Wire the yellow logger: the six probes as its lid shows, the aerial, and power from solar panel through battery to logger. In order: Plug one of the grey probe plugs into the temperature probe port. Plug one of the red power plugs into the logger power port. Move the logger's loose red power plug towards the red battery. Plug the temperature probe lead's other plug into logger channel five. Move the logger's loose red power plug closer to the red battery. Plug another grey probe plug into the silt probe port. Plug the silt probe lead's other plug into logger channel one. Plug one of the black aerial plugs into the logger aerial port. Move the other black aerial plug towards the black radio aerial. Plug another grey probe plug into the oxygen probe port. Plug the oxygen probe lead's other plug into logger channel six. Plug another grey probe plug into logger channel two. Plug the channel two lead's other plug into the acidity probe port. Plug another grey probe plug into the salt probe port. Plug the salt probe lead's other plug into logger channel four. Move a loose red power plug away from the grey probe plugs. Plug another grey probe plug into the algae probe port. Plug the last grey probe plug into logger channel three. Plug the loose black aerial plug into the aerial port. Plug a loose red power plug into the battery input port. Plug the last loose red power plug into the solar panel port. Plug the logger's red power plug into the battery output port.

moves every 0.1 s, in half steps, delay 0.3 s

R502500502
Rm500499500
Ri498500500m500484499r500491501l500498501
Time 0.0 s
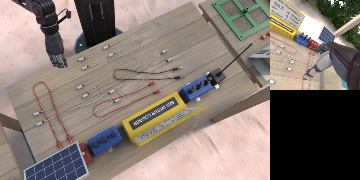C571 R439712360500600500522500402081t513490603i518589604m503590605r489590602l476588586e380678424

R502498502i496500500m500463488r500464495l502480506
Ri496500500m501453468r502446473l505455497
Ri497500500m502464463r502456456l506448473
Rm502483472l504466460
Rm501496488
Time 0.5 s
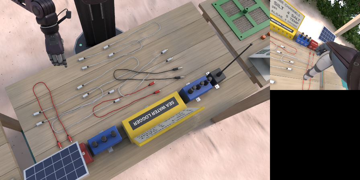C571 R439712360500600500522500402073t513490603i515589604m503563600r489566601l477576590e380678424

Rm500499494l500500488
Rm500500496r500500498l501500497
Rr500500498l501500498 B504499505
B515496519
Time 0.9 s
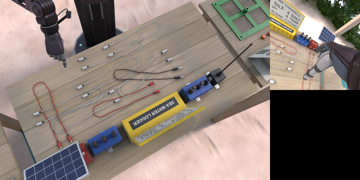C571 R439712360500600500522500402061t513489603i513589604m505537566r491533560l482532553e380678424

Rr500500498l500500499 B530493538
Rl500500499 B542491554
B550490564
Rl500501499 B552489566
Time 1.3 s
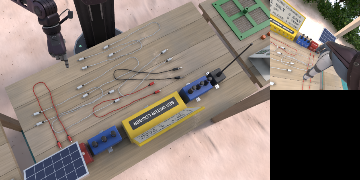C571 R443711358500600499525499403061t513489603i513589604m505537562r491533558l483532551e382678421

Rr500501499 B548490560
B539492549
B525495532
B510498514
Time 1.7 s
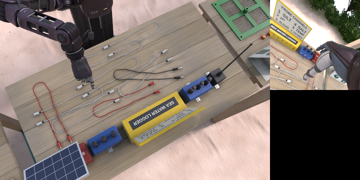C571 R469713335500600501542500409061t513489603i513589604m505537562r491533556l482533550e396678390

hold
hold
hold
hold
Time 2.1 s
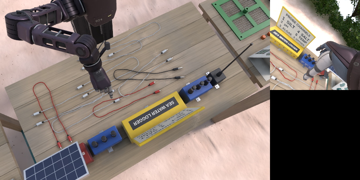C571 R483713327500600501549501413061t513489603i513589604m505537562r491534556l482533550e408678373

hold
hold
hold
R499516506502500498500t500506501i500494501
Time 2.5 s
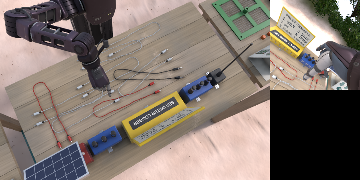C571 R482712328500600500549500413061t513489603i513589604m505537562r491534556l482533550e407678373

R499538506504500496500t500512501i500489501
R495574507505500491500t500513501i500486501
R493600507507500487500t500512500i500487500e459564474
R491622511508500483500t500512500i500487500
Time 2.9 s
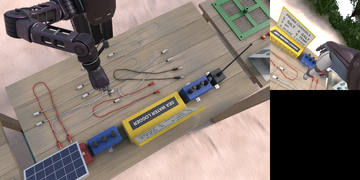C571 R481716329501600502549501413052t513495604i513583605m505537562r491534556l482533550e406680372

R491630511508500481500t500513500i500488500e453588473
R493634511508500483500t500513500i500488500e458584478
R495636511510500483500t500510500i500495500e464590480
R499634506510500483500t500499500e474588482
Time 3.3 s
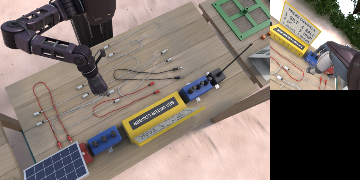C571 R480734330510599506549500413031t513508605i513568605m505537562r491534556l482533550e400689368

R498634502510500481500t501510498i501486497m500500499r500500499
R502632502508500483500t500502500i500498500m499500500r500500499
R502626502508500483500t501517496i502485496m500500499l500500499
R509614505507498487500t499498500i499506501m500500501r500500501l500500501
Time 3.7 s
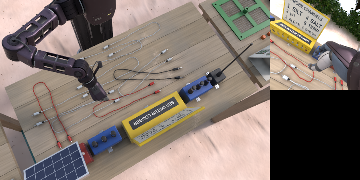C571 R480761331521597512549500413019t513517605i513561605m505537562r491534556l482533550e394706364

R511596507505498489500i499505501r500500501l500500501
R513566509t499492502
R511538509
R507514505
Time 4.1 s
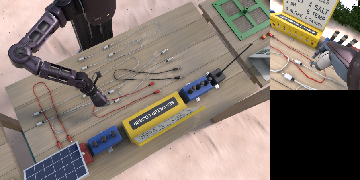C571 R481784332531593518549500413006t513526603i514553604m505537562r492534555l482533550e394719362

hold
R502500502
hold
hold
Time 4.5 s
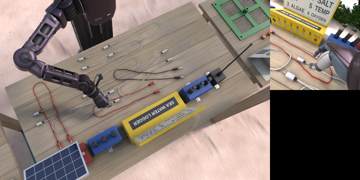C571 R482791333533593518550500413015t512520605i513558605m505537563r492534556l482533550e396724360

R504508502t501505499i500498499r500500499
R506520501t501513497i501490498m500500498r500500498l500500498
R512536501502500498500t501506499i500497499m500500499r500500499l501500500e517516492
R514544501t501511498i501491498m500500498r500500498l501500498
R512544501502500498500t499494502i499504502m500500501r500500501l500500501
R508536503i499504502
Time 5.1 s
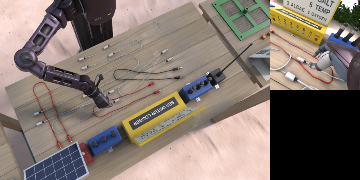C571 R483793333532593518549500413009t513524604i513555604m505537562r492534555l482533550e397726359

R506524503
R506516503
R509508507
R513502511
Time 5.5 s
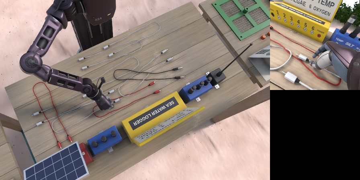C571 R485802333534592520550500413007t513526604i513554605m505536562r492534555l482533550e400730358

R520500514
R523500514t501500500
R521500512
R519500510t501507500i501494500
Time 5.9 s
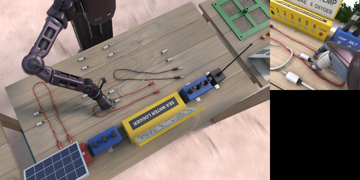C571 R487804333534592520550500413011t512523605i513556606m505537562r492534556l482533550e402732357

R511500507t500506500
Rt500506500i500493500
Rt500504500i500495500
Rt500510497i501490497m500500499r500500499l501500499
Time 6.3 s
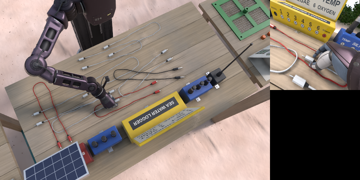C571 R490804336534592520550500413009t513524605i513555606m505537562r492534556l482533550e404733356

Rt501518493i503482492m500500497r500500497l501500498
Rt502521491i504479490
R502496502t501514495i502487495m500500497l501500498
R502490502t501512496i502491496m500500497r500500498l500500498
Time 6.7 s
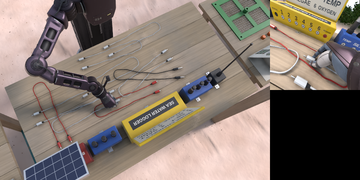C571 R491804336534592520550500413003t513528605i513550606m505537562r492534555l482533550e405734356

R502476502r500500498
R500462502i502490496m500500497r500500498l500500498
R500444502t501511496r500500498
R500434500500504500500e488458501
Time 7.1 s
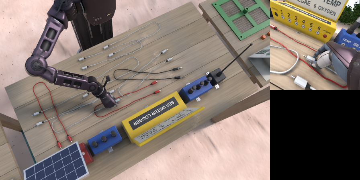C571 R491803336534592520550500413002t513528605i513549605m505537559r492534553l483533547e405733356

R495436494504516502500m500500498r500500498l500501498e490458505
R489448487508532503500
R480468478515554507500
R473482471519570506500t502511497m500501498r500501499l500501499
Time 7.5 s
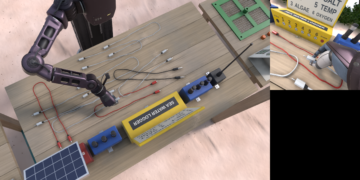C571 R491794336534592519549500413002t512528604i514550605m505537556r492533550l482533546e403728357

R471494467520580504500t502512496i501488496l500501499
R468500465522584502500t503514495i502486495r500501499
R468502465522586498500t503517494i503484494r500501499e521496492
R466502465522586496500t502519493i503482493
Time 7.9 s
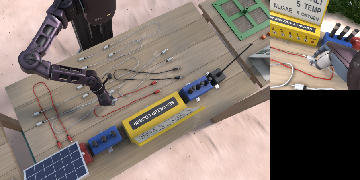C571 R487786331537592516519509402003t512528604i514550605m505537554r492534549l482534544e403724357

R466502465521584492500t502521491i503480491r500501499
R468504465521582490500t503523490i504477489e518494494
R471506467517578486500r499501499e520490494
R477508468513570487500e521484494
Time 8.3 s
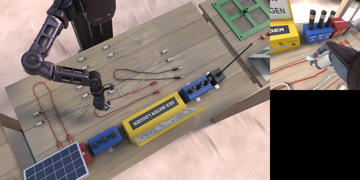C571 R481787324545589506464525410002t513529604i514550605m505538553r492535548l482535543e406723356

R487516469509552489500e521492494
R497520470505532493500t503519493i504481492e523500494
R507526473502514498500t502512496i502487496e527512491
R512526477t502510497i502490497e523512494
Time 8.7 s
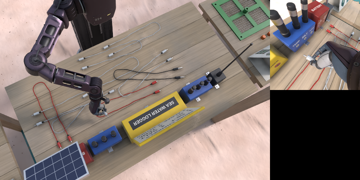C571 R475788317552585492427539444002t513529604i513550605m505538553r491536547l482535543e409722354

R512522483
R507516489i502489496
hold
hold
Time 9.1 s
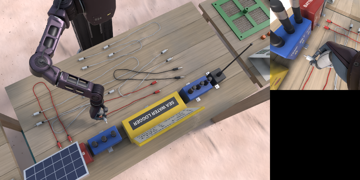C571 R476793310553584487421543456003t513529604i513550606m505538553r491536547l482535543e414723353

hold
R500500502
R502500500
R507504491
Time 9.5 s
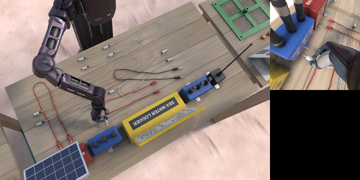C571 R477795309553584487421542456003t513528604i513550605m505538553r491536547l482535543e416724353

R514506482500498500500
R514506482
R511500487
R507498491
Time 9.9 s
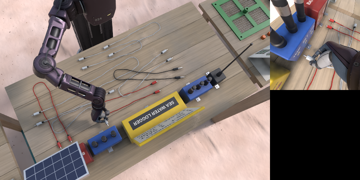C571 R477796307552584487421542456003t513528604i513550605m505538553r491536547l482535543e417724352

R505498493
R505498493
R505498493
R504498496
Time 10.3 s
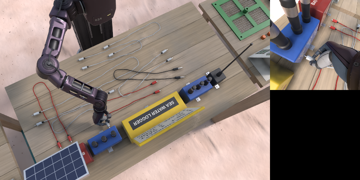C571 R479796305553584487421543455003t513528604i513550605m505538553r491536547l482535543e420725352

hold
Rt502514495i502487495
Rt503516494i503485494
Rt503518493i503483493
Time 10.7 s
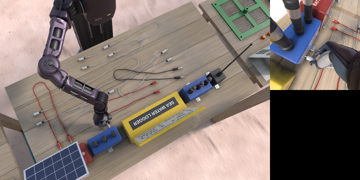C571 R480796303553584487421542455003t513528604i513550605m505538553r491536547l482535543e421726352

R504498500t505527488i505474487r500500501
R510498495t506535480i507465478
R513498491
R517498486t506535479i508465477r500501500
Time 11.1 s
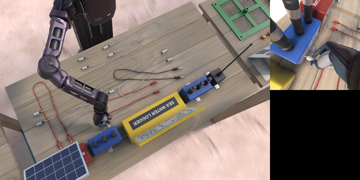C571 R480796303553584487421542455002t513529604i514550605m505538553r491536547l482535543e421726352

R519498484
R520496484t507534480
R519498486
hold
